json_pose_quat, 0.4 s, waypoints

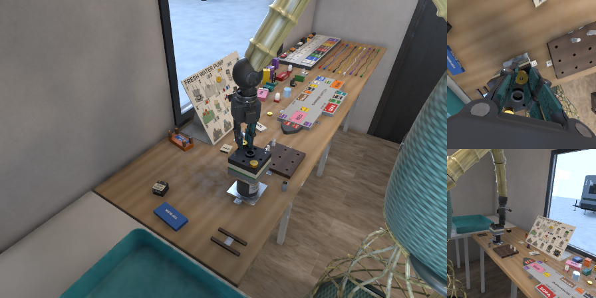R 613 68 194, 0 1 -100, -57 -82 -1, 22. Base. Camera 193 676 744, 50 -60 -63, -77 -64 0
{"arm": {"position": [0.613, 0.068, 0.194], "rotation": [0.004, -0.954, 0.301, 0.002], "gripper": 0.022}, "base": [0.000, 0.000, 0.000]}

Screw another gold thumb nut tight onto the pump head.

{"arm": {"position": [0.613, 0.066, 0.194], "rotation": [-0.002, -0.770, 0.638, 0.001], "gripper": 0.012}}
